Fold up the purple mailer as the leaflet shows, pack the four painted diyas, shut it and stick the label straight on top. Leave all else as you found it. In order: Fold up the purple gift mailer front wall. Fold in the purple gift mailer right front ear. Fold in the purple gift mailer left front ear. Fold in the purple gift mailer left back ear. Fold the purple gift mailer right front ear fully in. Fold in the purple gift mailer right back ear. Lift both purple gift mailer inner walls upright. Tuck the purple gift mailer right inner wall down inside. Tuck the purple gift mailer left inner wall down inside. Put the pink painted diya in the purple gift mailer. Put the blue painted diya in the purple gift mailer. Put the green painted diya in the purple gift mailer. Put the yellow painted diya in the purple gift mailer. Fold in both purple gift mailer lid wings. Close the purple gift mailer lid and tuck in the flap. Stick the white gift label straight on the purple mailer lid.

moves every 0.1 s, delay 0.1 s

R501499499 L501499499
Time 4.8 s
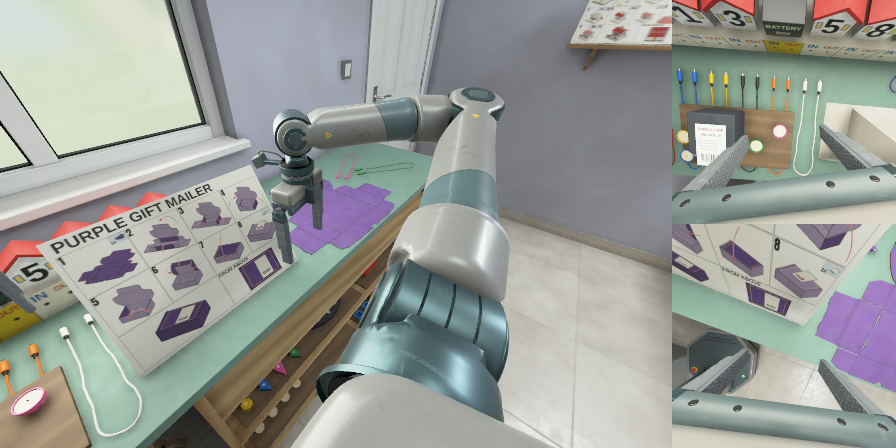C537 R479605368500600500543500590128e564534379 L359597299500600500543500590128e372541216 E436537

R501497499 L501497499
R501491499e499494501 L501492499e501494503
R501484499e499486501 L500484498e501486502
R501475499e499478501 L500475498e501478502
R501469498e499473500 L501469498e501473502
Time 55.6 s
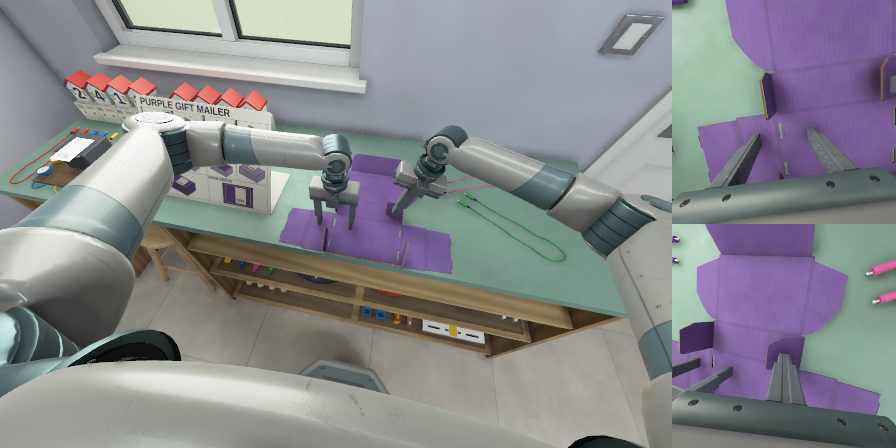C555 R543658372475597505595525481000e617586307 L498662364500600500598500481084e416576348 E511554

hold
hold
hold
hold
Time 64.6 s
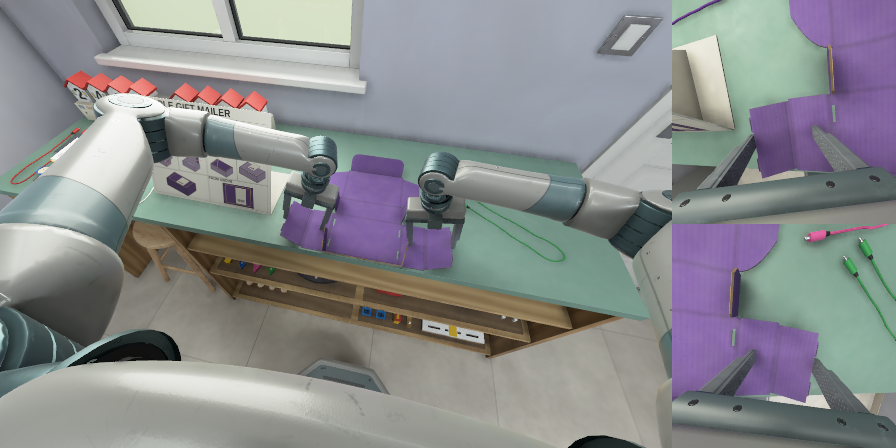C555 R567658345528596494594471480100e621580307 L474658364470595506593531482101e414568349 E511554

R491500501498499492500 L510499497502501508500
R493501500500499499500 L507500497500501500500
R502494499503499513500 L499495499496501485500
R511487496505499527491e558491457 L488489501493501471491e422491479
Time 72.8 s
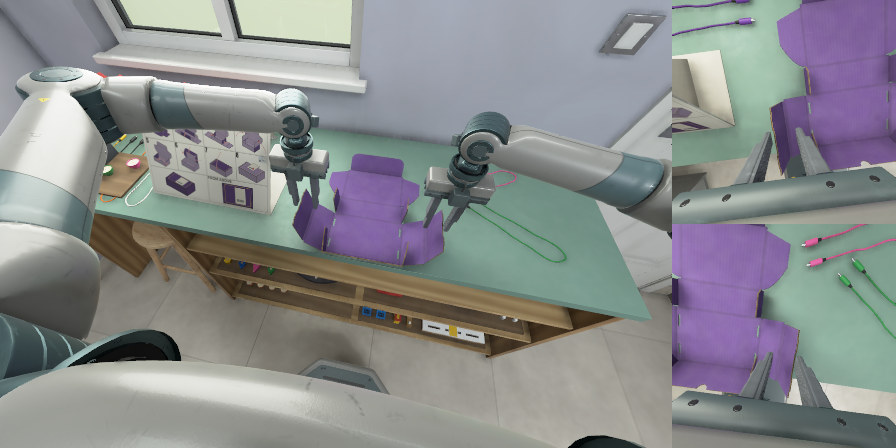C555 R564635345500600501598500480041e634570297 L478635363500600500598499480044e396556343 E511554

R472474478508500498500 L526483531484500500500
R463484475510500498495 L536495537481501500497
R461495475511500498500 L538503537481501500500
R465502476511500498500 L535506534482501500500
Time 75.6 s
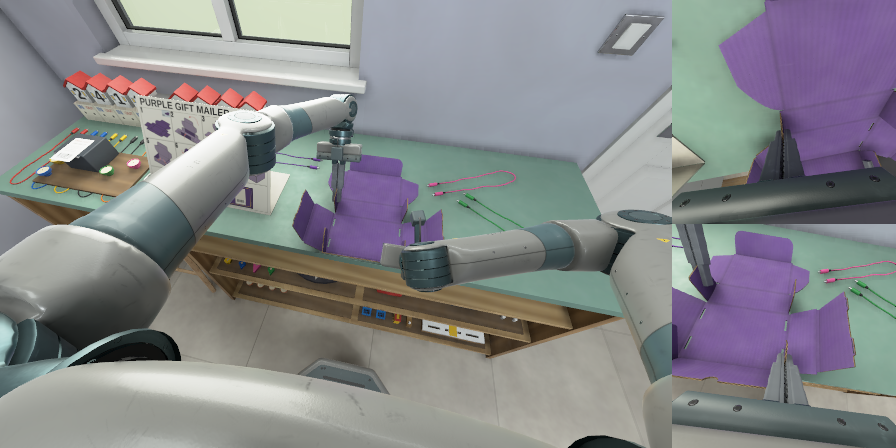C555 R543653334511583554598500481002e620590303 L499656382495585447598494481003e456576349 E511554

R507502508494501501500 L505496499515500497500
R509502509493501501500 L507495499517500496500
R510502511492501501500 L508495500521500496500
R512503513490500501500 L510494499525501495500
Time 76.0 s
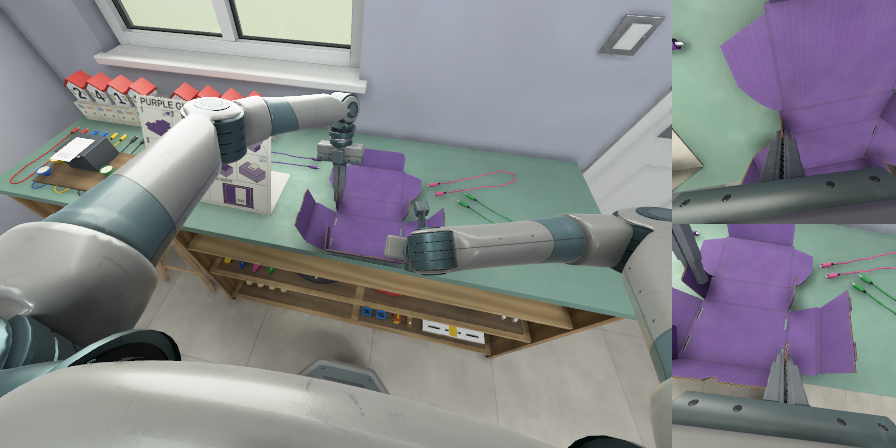C555 R546653336509588547598500481002e623587302 L500655382497593463598495480003e443571351 E511554

R514503514488500502500 L511494499529500495500
R516504516487500503500 L512494498533500494500e462482499
R517504516486500503500 L513495498535500493500e468485498
R518505517485500503500 L514497497536501493500
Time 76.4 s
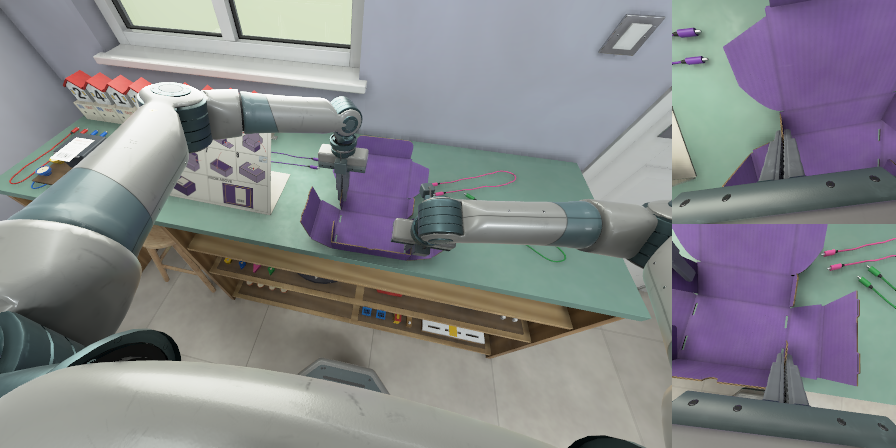C555 R550654340506594533598500481003e627581301 L504653383502600499598498480003e428565352 E511554

R517505517485500503500 L514499497536501493500
R518505517485501503500 L514501498537501493500
R517504517487501502500 L514503498537501492500
R517503516490500502500 L515506498537501492500
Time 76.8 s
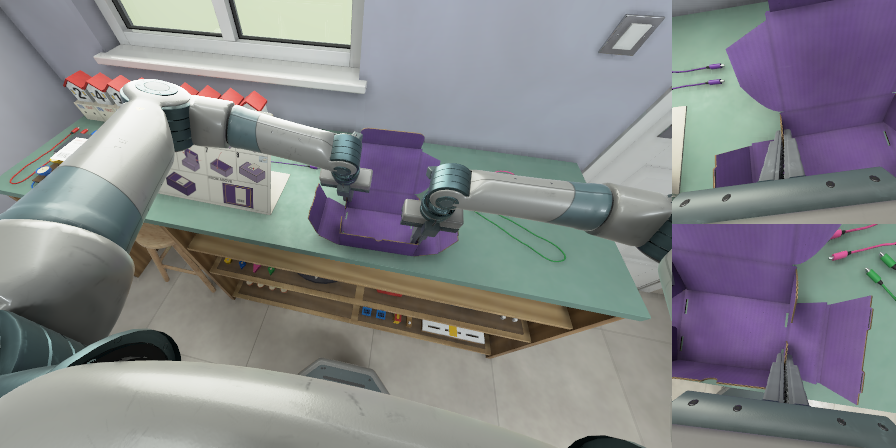C555 R555656346503599513598500481003e629577300 L508652382508590542598500481003e422564351 E511554

R514502513494500501500 L512508497537501492500e512547492
R509502509e500496502 L508511494537500493500e516553489
L504512493531500494500e514549488
L502510494519500496500e510533491
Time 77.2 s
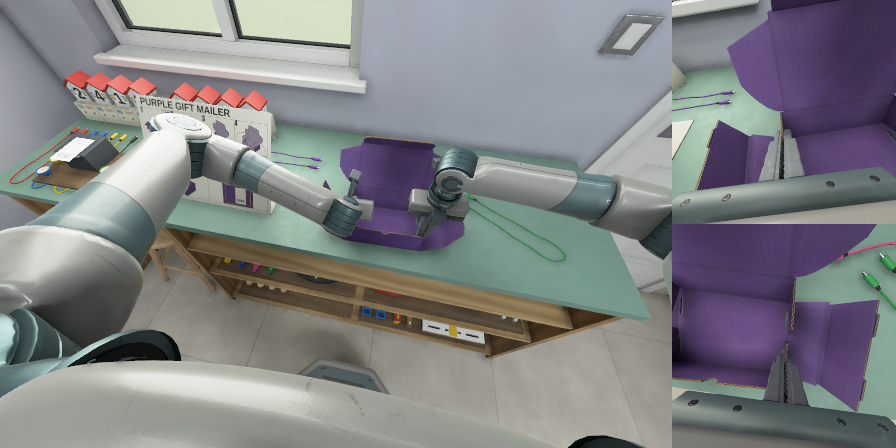C555 R560656350501600507598500481002e630575301 L512653381515557581598500482003e426583348 E511554

R499502500499500500526
hold
L499505501499501501500
hold
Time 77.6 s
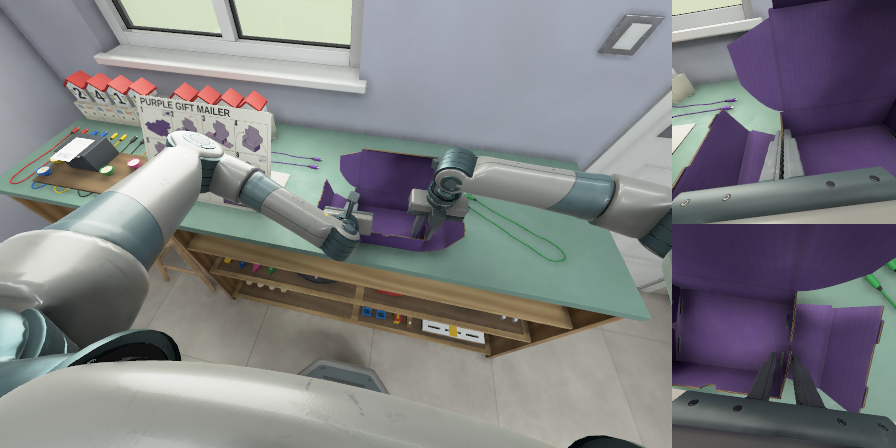C555 R560657350501600506598500481028e629575301 L512654380516551585598500481003e427586347 E511554

R500489499
R500465498
R501443499503500500500
R505434502510501500500
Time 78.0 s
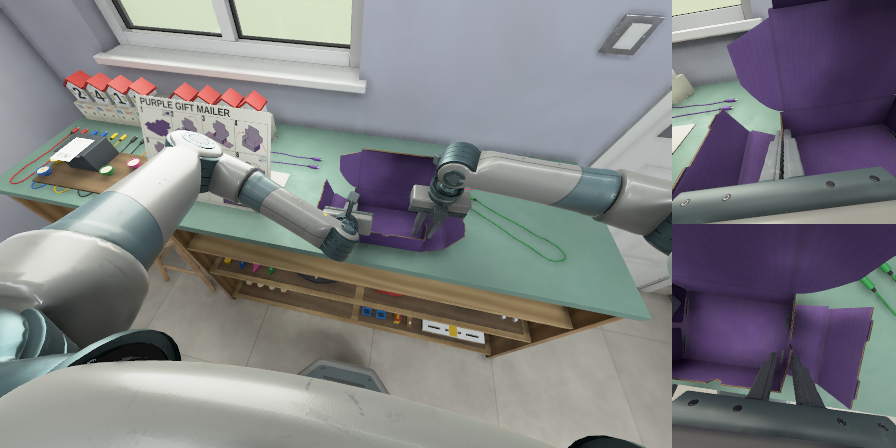C555 R560651350501600506598500481028e630573301 L512654380517550585598500481003e427586347 E511554

R511439508520501499500
R517448515531502499500e528480474
R524457519537502500504
R533464519537503503500
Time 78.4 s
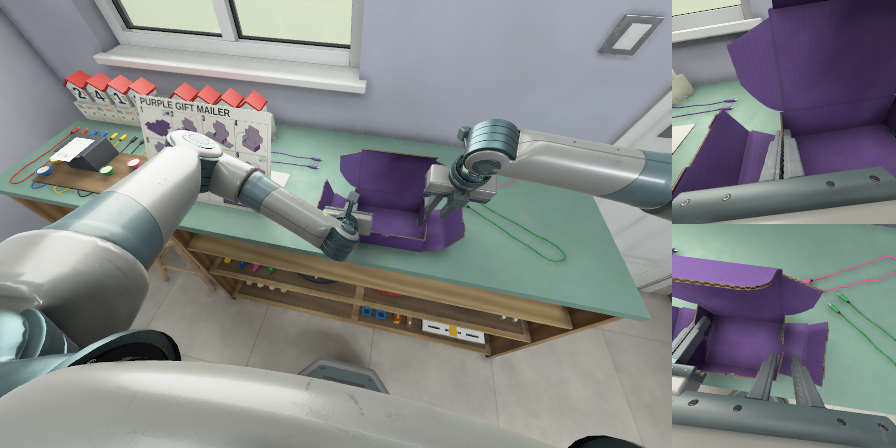C555 R564630354503595532598504480028e637563297 L512654380517550585598500481003e427586347 E511554

R544473516531503507504
R556483513523503512500
R564495511515502516504e544501414
R567507510510501518500e535499418
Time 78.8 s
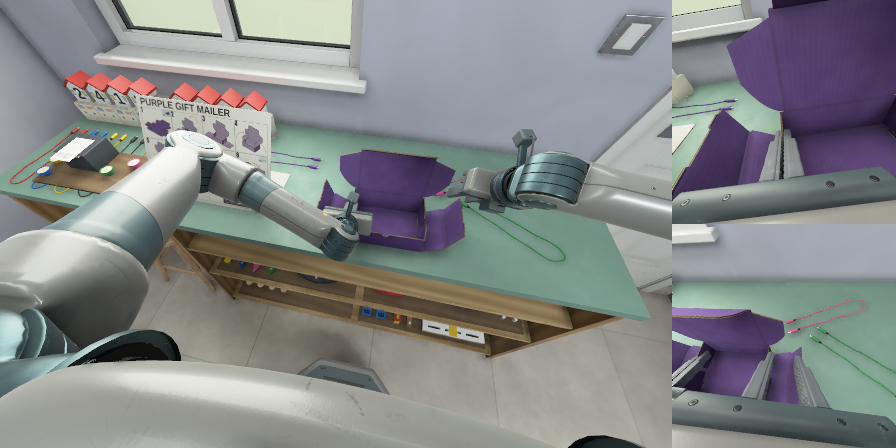C555 R579622359496578562596521481040e652565276 L512654380517550585598500481003e427586347 E511554

R562520509508500517500e524502431
R551538509506500513500e513510453 L499505501
R535552509504500508500e503517479
R515559510e495524502
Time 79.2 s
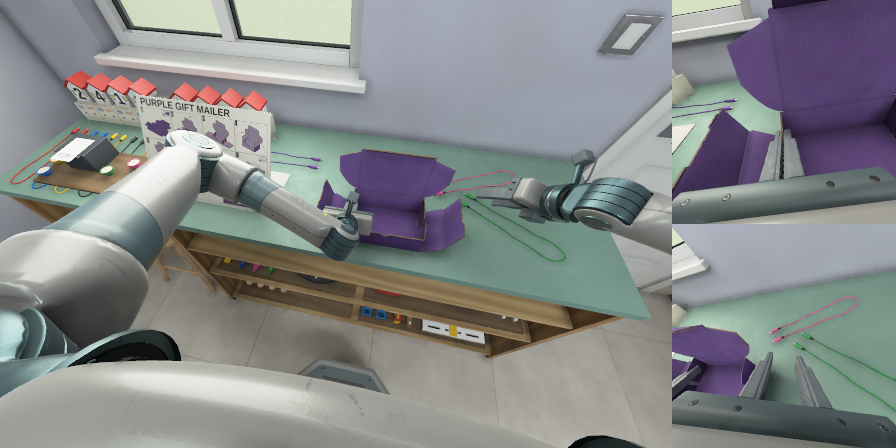C555 R600630363482570569590540483040e662565252 L512654380517550585598500481003e427586347 E511554

R497554510
R484539509
R480522507500501500500
R485509503
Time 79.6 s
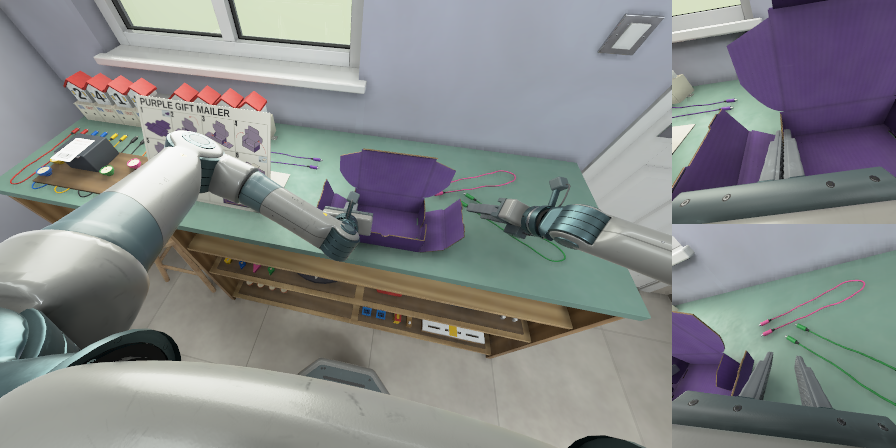C555 R599648367481569569589542483040e659575254 L512654380517550585598500481003e427586347 E511554

hold
hold
R499499500
hold
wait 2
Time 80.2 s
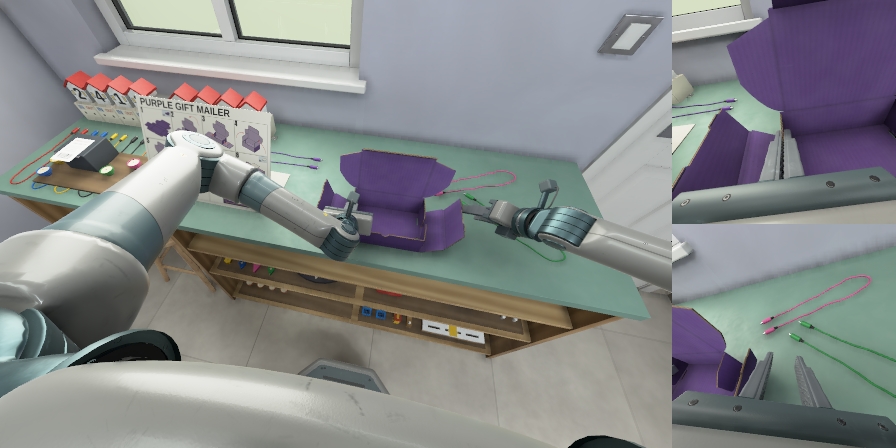C555 R597649367481570569589542482040e658576255 L512654380517550585598500481003e427586347 E511554

hold
R498498500
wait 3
R487500500500500501500
R474498501
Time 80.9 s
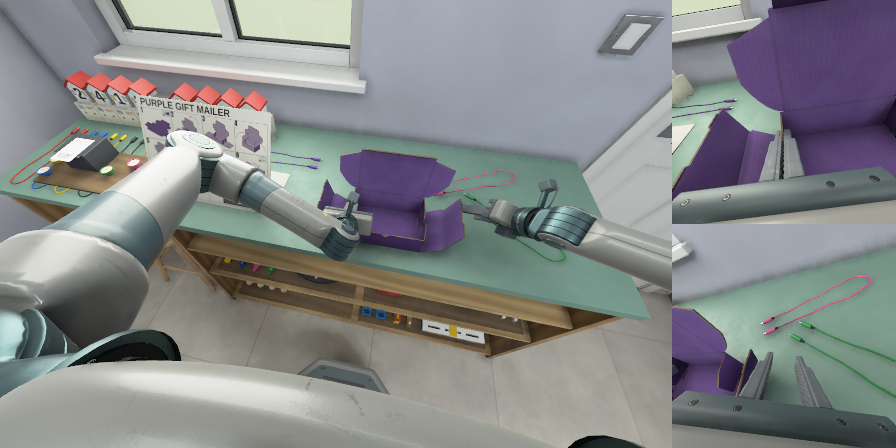C555 R597649367481570569589542482040e658577256 L512654380517550585598500481003e427586347 E511554

R461489504
R456478507e488504529
R452477509
R451484510
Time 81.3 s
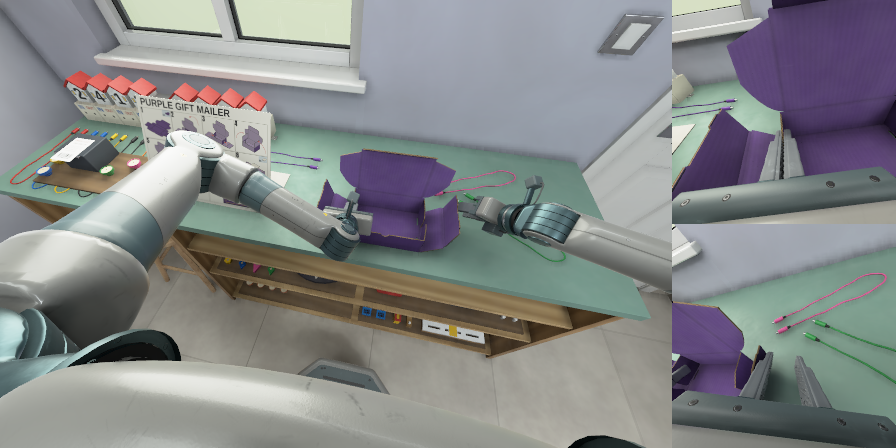C555 R584645369481569569589543482040e654579264 L512654380517550585598500481003e427586347 E511554

R451496510
R454505509
R460512508501500500500e477519529
R468516507501500499500e479519523
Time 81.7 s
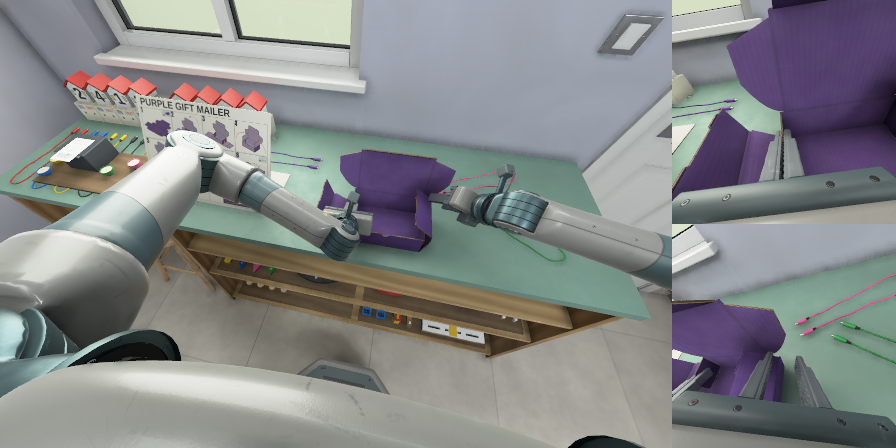C555 R570643372481569569589543482040e649584273 L512654380517550585598500481003e427586347 E511554

R479520505502501494500
R489521503502502489492
R497519501502502485500
R499516500501501484500
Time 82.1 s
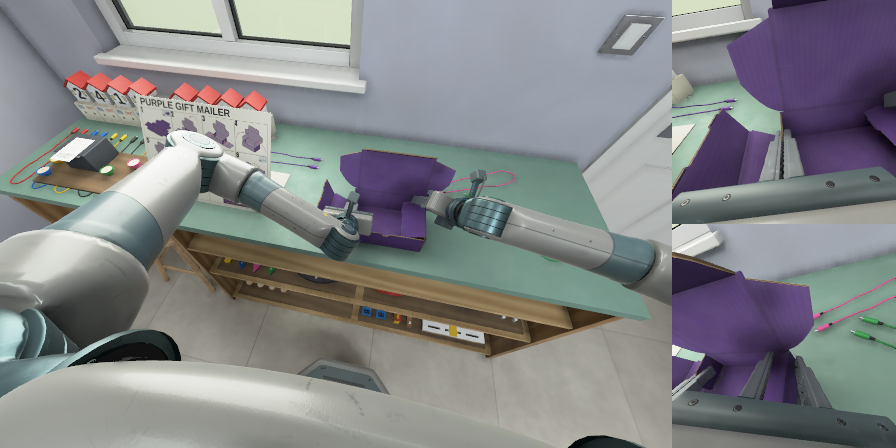C555 R562648374487568572591536482034e641591281 L512654380516550585598500481003e427586347 E511554

R499514501500500488500
hold
hold
R500503500
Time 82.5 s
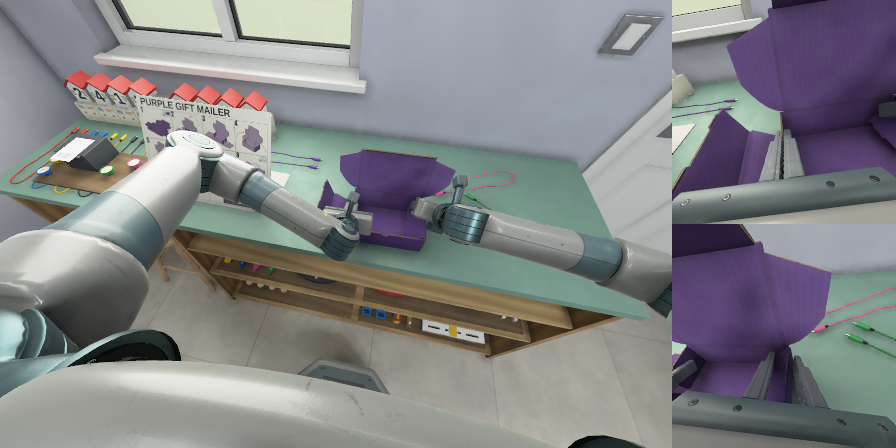C555 R562652374497568573595524481034e637593284 L512654380517550585598500481003e427586347 E511554

hold
R500503500500500500490
R502505500501500494500
R504507500503500488490
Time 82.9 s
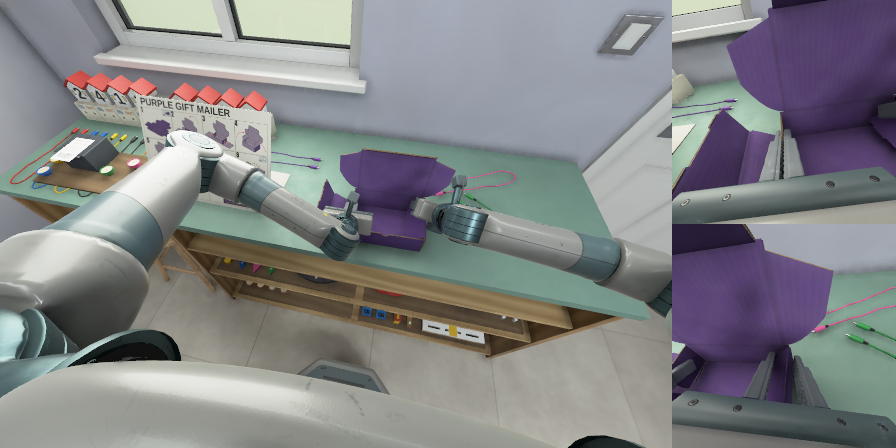C555 R562652374497568573595524482033e637593284 L512654380517550585598500481003e427586347 E511554

R503508500504500484490e486507512
R504509500505500484490e486508511
R504511501505500486490
R504512501505500489490
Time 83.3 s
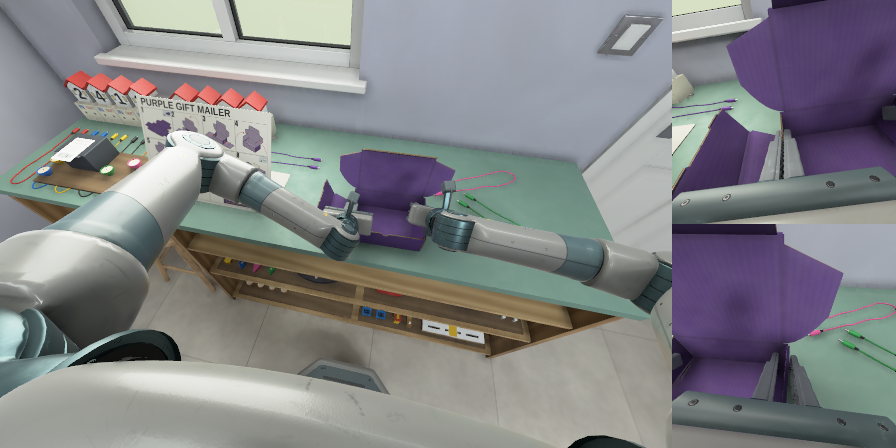C555 R563653374508564576598509482019e634596287 L512654380517550585598500481003e427586347 E511554

R503512501503500493492
R502511501501500497500
R501514501501500499500
R501518500502500499500
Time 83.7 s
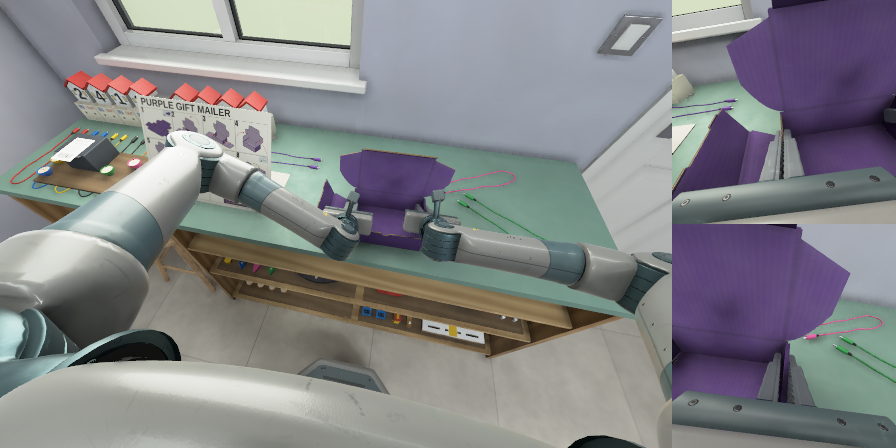C555 R564654374515558580598500482012e631599288 L512654381517550585598500481003e427586347 E511554

R501521500504500499500
R501522499506500499490
R501521499507500498500
R501523498508500498497
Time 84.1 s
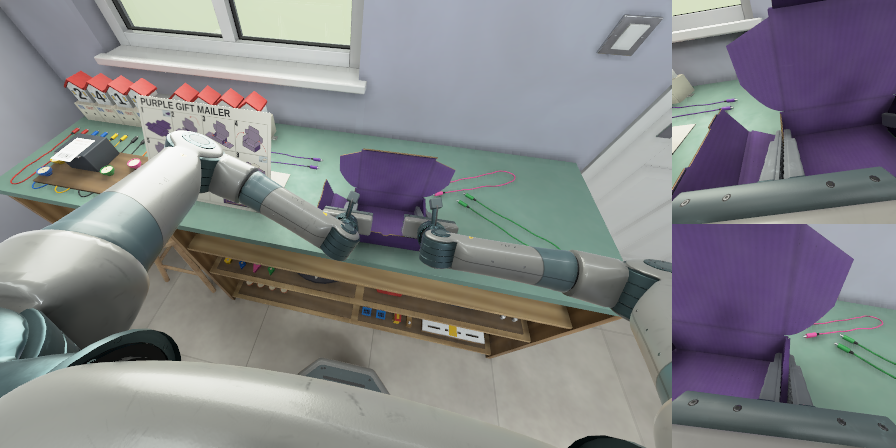C555 R564657375515554583598500482009e630602287 L512654381516551585598500481003e427586348 E511554

R501524498507500498500
hold
R501521498507500499504
Re495516493
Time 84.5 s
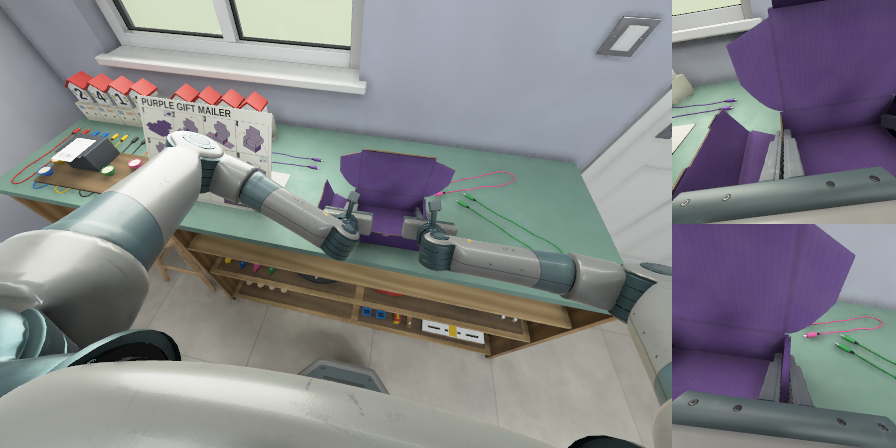C555 R565658375516553583598500482010e630603287 L512654381517551585598500481003e428586348 E511554

hold
hold
hold
hold
